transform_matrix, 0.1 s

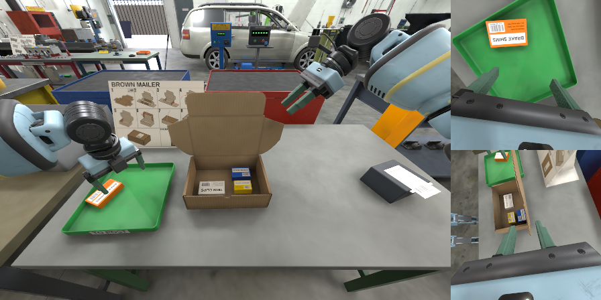R 634 -189 276, -2 64 -76, 100 2 0, 40. L 509 313 102, 10 13 -99, 80 -59 0, 106. Base. Head 0 41. Camera 214 0 472, 75 0 -66, 0 -100 0
right matrix: -0.017 1.000 -0.018 0.634 0.764 0.024 0.645 -0.189 0.645 -0.003 -0.764 0.276; gripper: 0.040
left matrix: 0.585 0.805 0.102 0.509 0.794 -0.594 0.132 0.313 0.166 0.003 -0.986 0.102; gripper: 0.106
base: 0.000 0.000 0.000
head: -0.001 0.721

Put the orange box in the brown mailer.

right matrix: -0.017 1.000 -0.019 0.634 0.764 0.025 0.644 -0.189 0.644 -0.004 -0.765 0.276
left matrix: 0.443 0.893 0.077 0.508 0.880 -0.449 0.153 0.369 0.171 0.000 -0.985 0.092
